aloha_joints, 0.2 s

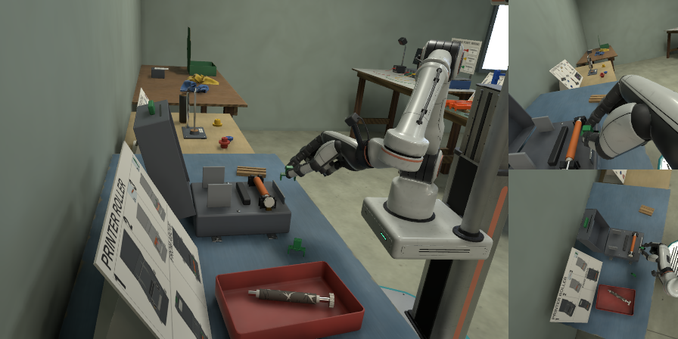R joints -55 14 104 -99 119 140, 535 231 155, 74 -22 -63, -15 -98 17, 0, tips 21 50 176, 24 77 178, 9 63 90, -14 60 80, -31 59 73. Torso joints 398. Camera 756 1184 527, -12 -92 -37, -99 10 7
[-0.963, 0.250, 1.808, -1.726, 2.069, 2.447, 0.00, 0.021, 0.050, 0.176, 0.024, 0.077, 0.178, 0.009, 0.063, 0.090, -0.014, 0.060, 0.080, -0.031, 0.059, 0.073, 0.398]

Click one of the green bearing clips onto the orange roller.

[-0.885, 0.188, 1.897, -1.798, 1.950, 2.418, 0.00, 0.024, 0.068, 0.170, 0.027, 0.059, 0.171, 0.009, 0.064, 0.089, -0.014, 0.061, 0.080, -0.030, 0.059, 0.073, 0.398]
